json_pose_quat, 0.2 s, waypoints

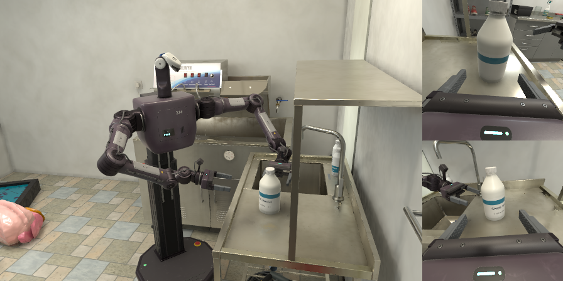R 449 117 968, 58 79 -18, 80 -60 0, 110. L 502 353 926, 55 -78 -31, -82 -58 0, 110. Camera 1576 -600 1656, -82 46 -34, 51 86 -5
{"right": {"position": [0.449, 0.117, 0.968], "rotation": [0.289, -0.687, -0.344, -0.570], "gripper": 0.110}, "left": {"position": [0.502, 0.353, 0.926], "rotation": [0.270, 0.718, -0.371, 0.523], "gripper": 0.110}}

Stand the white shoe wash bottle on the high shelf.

{"right": {"rotation": [0.290, -0.687, -0.344, -0.571]}, "left": {"position": [0.516, 0.334, 0.918]}}
